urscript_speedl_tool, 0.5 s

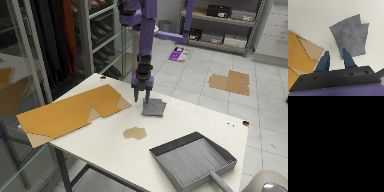R 21 624 851, 0 100 0, 98 0 -19, 42. Camera 677, 3 58 82, 100 -5 0

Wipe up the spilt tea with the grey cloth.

speedl(in_tool([0.022, 0.095, 0.051, 0.00, 0.00, -0.22]), a=5)
rq_move(142)
